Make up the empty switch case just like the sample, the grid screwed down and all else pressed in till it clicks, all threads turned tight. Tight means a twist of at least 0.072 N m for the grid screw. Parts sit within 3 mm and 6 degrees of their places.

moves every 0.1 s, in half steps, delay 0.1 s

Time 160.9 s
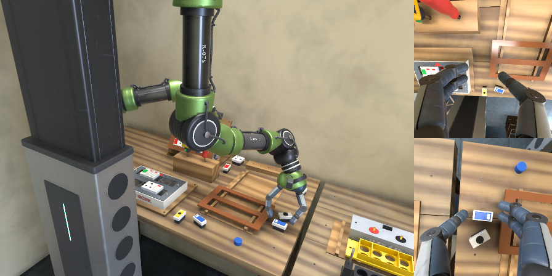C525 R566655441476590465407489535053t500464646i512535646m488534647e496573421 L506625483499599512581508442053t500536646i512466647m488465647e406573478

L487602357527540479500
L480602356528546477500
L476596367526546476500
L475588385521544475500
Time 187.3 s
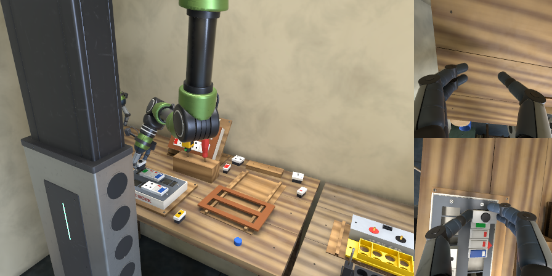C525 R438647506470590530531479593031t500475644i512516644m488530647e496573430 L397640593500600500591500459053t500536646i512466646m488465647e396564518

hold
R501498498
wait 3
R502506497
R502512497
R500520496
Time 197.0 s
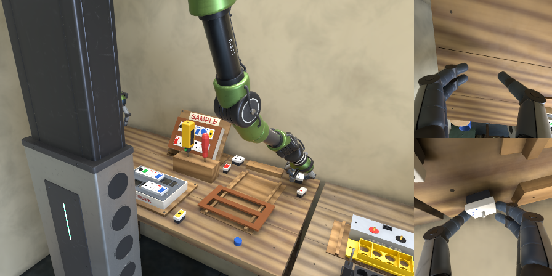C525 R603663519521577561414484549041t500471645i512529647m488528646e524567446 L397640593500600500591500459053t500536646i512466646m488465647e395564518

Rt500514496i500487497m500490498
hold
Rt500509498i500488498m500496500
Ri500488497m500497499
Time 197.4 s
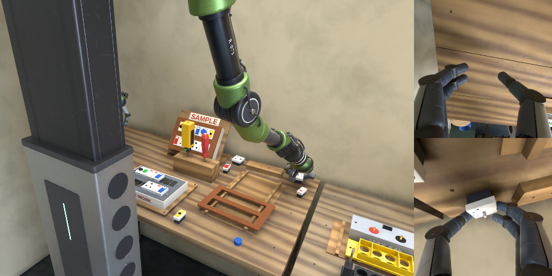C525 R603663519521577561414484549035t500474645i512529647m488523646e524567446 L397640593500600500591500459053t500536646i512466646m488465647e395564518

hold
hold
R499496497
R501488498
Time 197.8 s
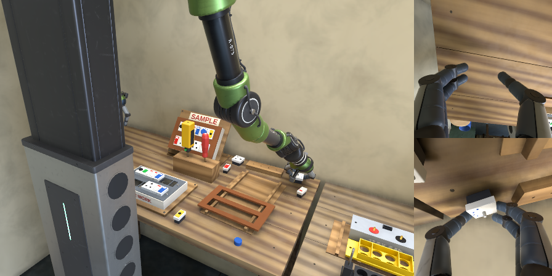C525 R603663519521577561414484549035t500474645i512529647m488523646e524567446 L397640593500600500591500459053t500536646i512466646m488465647e395564518

R501470498
R492450498497496498500
R450440494479482492500
R404438490460464486500
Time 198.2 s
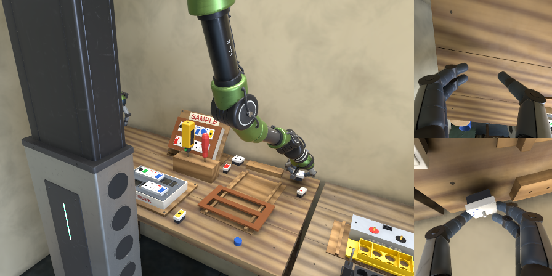C525 R602659519521577560414485548035t500474645i512529647m488523646e522568444 L397640593500600500591500459053t500536646i512466646m488465647e395564518

R365444481448450481500i500487497
R347450472445446479500t500511497i500486497m500496499
R340458464450444482500t500512497i500485497m500495499
R340464461458446485500t500513496i500485496
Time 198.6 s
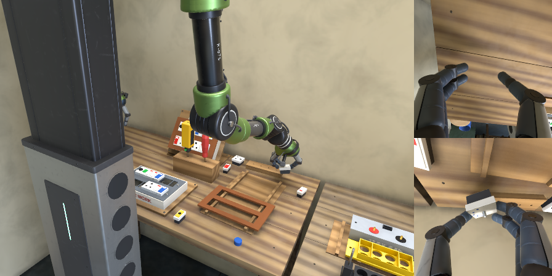C525 R583650516516589543404504527035t500474645i512529647m488523646e508572434 L397640593500600500591500459053t500536646i512466646m488465647e396564518

R341470459468446491500i500484496m500494498
R339476458477448496500
R338482460486448501500
R338484460491448504500
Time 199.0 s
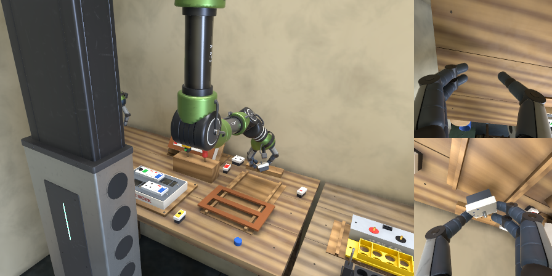C525 R557646510511595530401513497034t500474645i512529647m488522646e497573420 L397640593500600500591500459053t500536646i512466646m488465647e396564518

R338484460496446507500
R338482460499446509500
R336482459503444511500
R338482460506444513500
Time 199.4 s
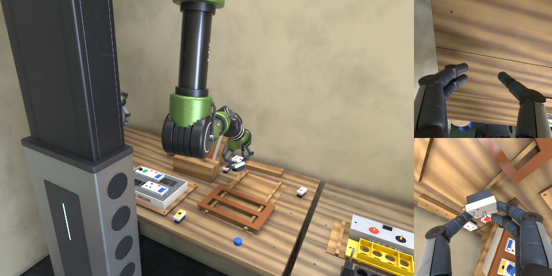C525 R532643504501596529405510469034t500474645i512529647m488522646e493571403 L396640593500600500591500459053t500536646i512466646m488465647e396564518

R338484460508444518500
R337488465512446523500
R337496469512450530500
R335504472514454539500
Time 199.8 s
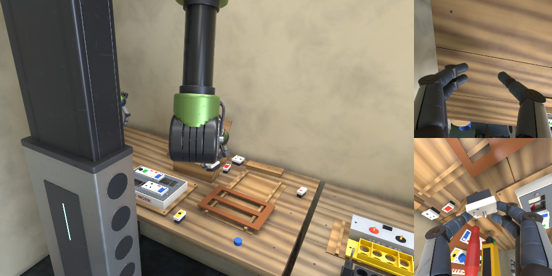C525 R506641498484594530418504443034t500474645i512529647m488522646e497567389 L397640593500600500591500459053t500536646i512466646m488465647e396564518

R336510475515460546500
R339516475514464550500
R356524476511472548500
R382530479508480542500
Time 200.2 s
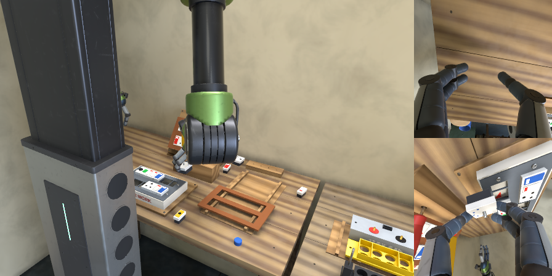C525 R480642495457585530432492427034t500474645i512529647m488522646e505565384 L397640593500600500591500459053t500536646i512466646m488465647e396564518

R421530484505488531500
R453526489
R478518494501496510500
Rt500510497i500485496m500498499
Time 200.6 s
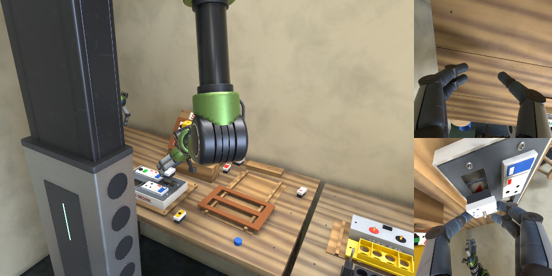C525 R468646492443576529439484422034t500474645i512529647m488522646e509565386 L397640593500600500591500459053t500536646i512466646m488465647e396564518

Rt500508499i500487497m500499500
hold
Rt500508498
hold
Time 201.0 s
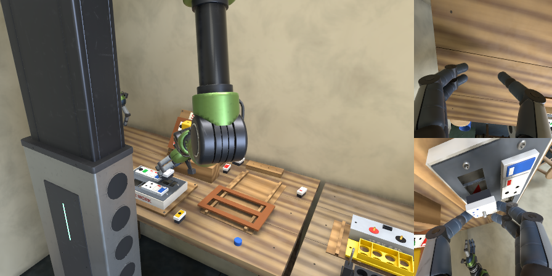C525 R467647492441576529440483421035t500474645i512529647m488522646e509565387 L397640593500600500591500459053t500536646i512466646m488465647e395564518

hold
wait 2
R500506500
R500512500
R499520502501500503500
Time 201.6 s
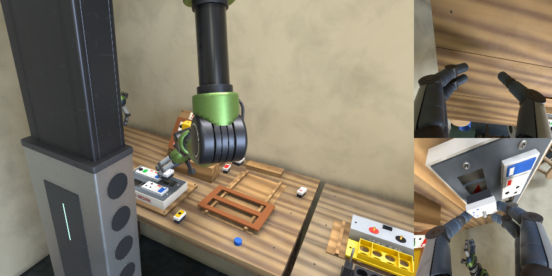C525 R467647493441576529440483421034t500474645i512529647m488522646e509565387 L397640593500600500591500459053t500536646i512466646m488465647e396564518

R499526502
R500526500
R501524498
R499518497
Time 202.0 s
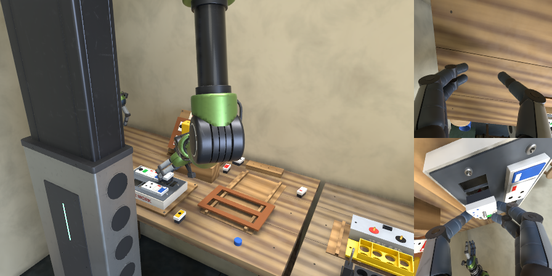C525 R467651493440575529441483421034t500474645i512529647m488522646e508566389 L397640593500600500591500459053t500536646i512466646m488465647e396564518

R499514497
R499508497
hold
hold
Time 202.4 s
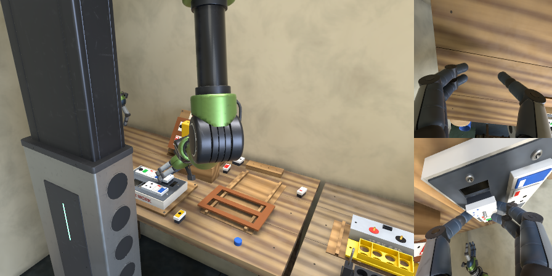C525 R466653493440575529441483421034t500474645i512529647m488522646e508567390 L397640593500600500591500459053t500536646i512466646m488465647e395564518

hold
Rt500506499i500490498
R501496498t500502500i500496500m500500499
Rt500499500i500501500m500501500
R499490497t500498500i500502500m500503500
R499470497t500497500i500503500m500504501
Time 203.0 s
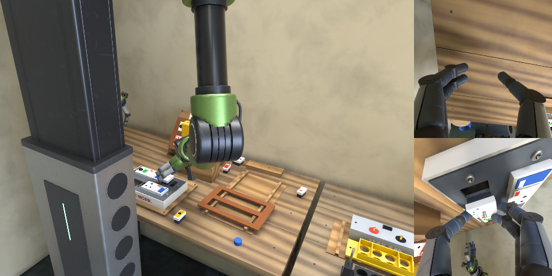C525 R467653493440575529441483421036t500473645i512530647m488522646e508567390 L397640593500600500591500459053t500536646i512466646m488465647e395564518

R498448499500500496500t500496500i500504500m500505501
R501444503496496475500t500494500i500505500m500510501
R502454508494492448500t500495500i500502500m500509500
R509472519490488422500t500496500
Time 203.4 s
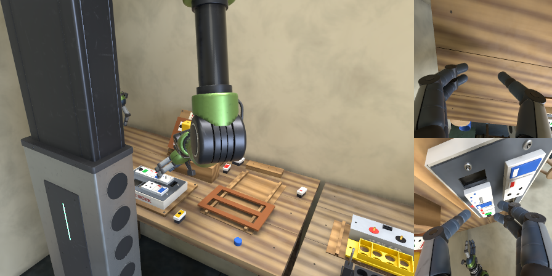C525 R467648493443577528440484421046t500468645i512534647m488528647e509566388 L397640593500600500591500459053t500536646i512466646m488465647e396564518

R517488531489484405500
R516500535490484399500
R511508529490484403500
R503514518492490430500
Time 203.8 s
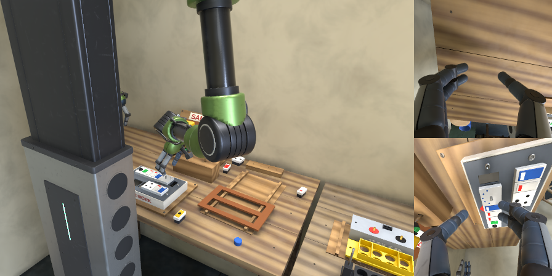C525 R470645497480596520445506417053t500465645i512535647m488534647e514569400 L397640593500600500591500459053t500536646i512466646m488465647e396564518

R500520507496494460500
R501524498
R504528493
R505528491
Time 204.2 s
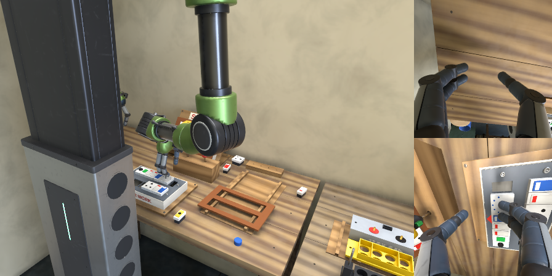C525 R471648499509598517452519414053t500465645i512535647m488534647e510572411 L396641593500600500591500459053t500536646i512466646m488465647e396564518

R505528491
R503520495
R503518495
Ri500501501m500502501
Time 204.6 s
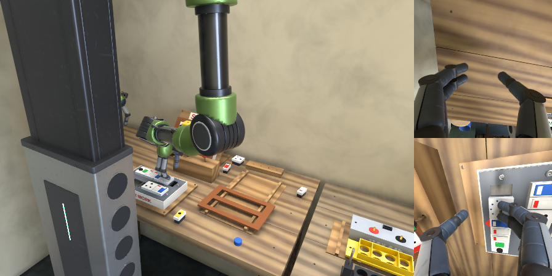C525 R471651498509598516453519414052t500465645i512533646m488533646e510572411 L397640593500600500591500459053t500536646i512466646m488465647e396564518

Rm500503501
Ri500502501
Ri500503502m500504502
Rm500505502
hold
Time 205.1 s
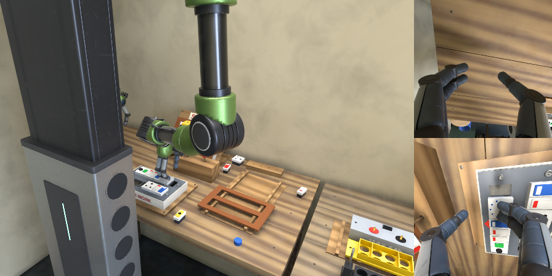C525 R471651498508598515453518414051t500465645i512533646m488532646e509572411 L396640593500600500591500459053t500536646i512466646m488465647e396564518

R504512498i500504502m500505502
R504508498m500506502
R508496498503506499500
R515474502502518504500i500504502m500507502
R531452507500542512500i500504502
R547428514498572522500i500501500
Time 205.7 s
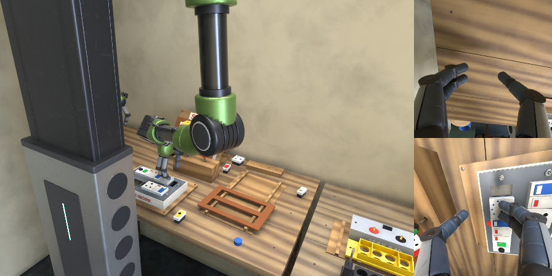C525 R472650499508598515448517416055t500465645i512536648m488538648e510572411 L397641593500600500591500459053t500536646i512466646m488465647e396564518

R563418516495598532500i500498499m500499499
R572412519496612539500m500496499
R575408523496618542500m500496499
R578402525497620545500
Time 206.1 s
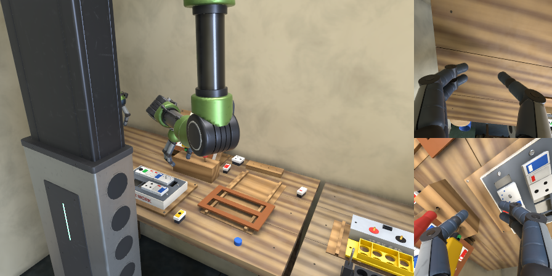C525 R481638501498599512412504452054t500465645i512535647m488537647e507572410 L397640593500600500591500459053t500536646i512466646m488465647e396564518

R582398530499620546500
R588398536502618548500
R594408541506618550500
R599426549507616551500
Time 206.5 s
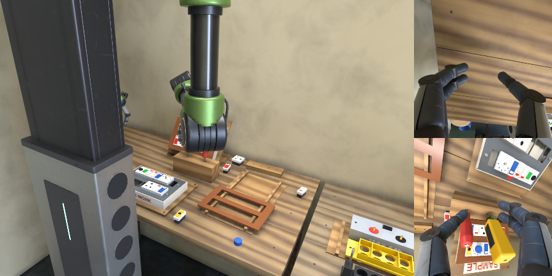C525 R493622507482597518403479514053t500465645i512535647m488535647e501573413 L396640593500600500591500459053t500536646i512466646m488465647e396564518

R605452555508616553500
R609480560505614554500
R614514563500614556500
R618546567494614554500
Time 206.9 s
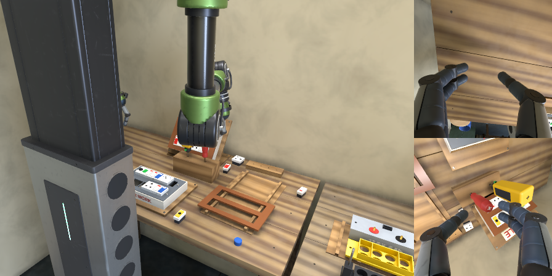C525 R509615516471588537439453564053t500465645i512535647m488535647e499573422 L396640593500600500591500459053t500536646i512466646m488465647e396564518

R611578568483608548500
R595606568470598538500
R568628561459582527500
R538640550451562513500
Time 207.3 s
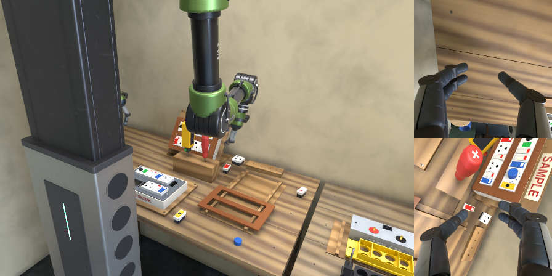C525 R525627528473585545497452588053t500465645i512535647m488535647e504572436 L397640593500600500591500459053t500536646i512466646m488465647e395564518

R510638534448544502500
R487626518452526495500
R481598505463514492500
R483566497476506493500
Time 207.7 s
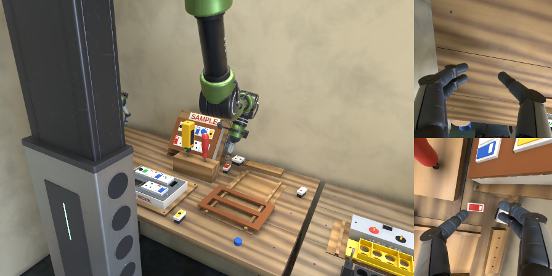C525 R528649534480594527521478595053t500465645i512535647m488535647e512567456 L397640593500600500591500459053t500536646i512466646m488465647e396564518

R491536492
hold
hold
hold
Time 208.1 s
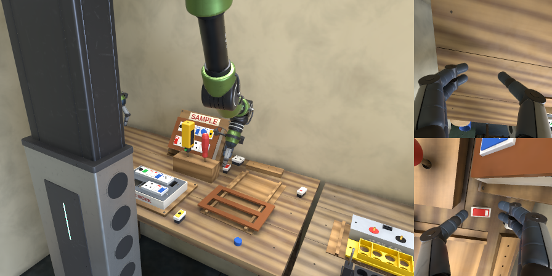C525 R526656533483597520522484596053t500465645i512535647m488535647e514563464 L396640593500600500591500459053t500536646i512466646m488465647e396564517

hold
hold
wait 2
R500508496
R500520496499500502500
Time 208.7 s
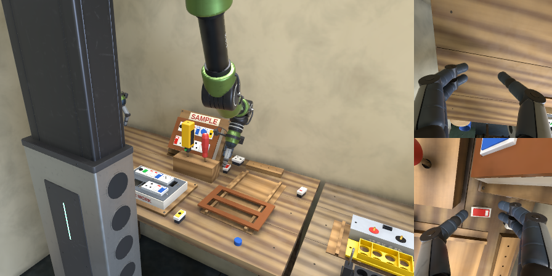C525 R526656533483597520522484596053t500465645i512535647m488535647e514563464 L396640593500600500591500459053t500536646i512466646m488465647e396564518

R500534496
R500540496t500504500i500495500m500496500
R500536496t500511500i500489500m500488500
R500526496t500504499i500497499m500497499
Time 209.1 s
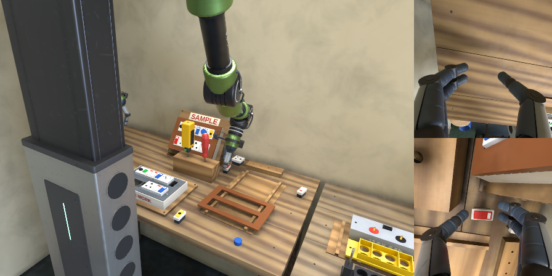C525 R526661533482597519522485596049t500467645i512533647m488533647e515561468 L397640593500600500591500459053t500536646i512466646m488465647e395564518

Rt500502500i500497500m500497500
R500506496t500502500i500498500m500497500
Rt500508499i500493499m500492499
Rt500514496i500490497m500489497
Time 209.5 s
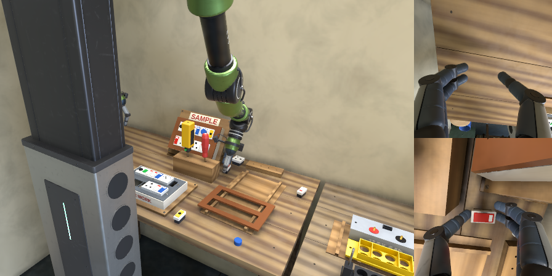C525 R526663532482597519522485596040t500471645i512527647m488529647e516559470 L396640593500600500591500459053t500536646i512466646m488465647e396564518

Rt500514496i500490497m500487497
Rt500513496i500493498m500485496
Rt500511497m500483496
Ri500498500
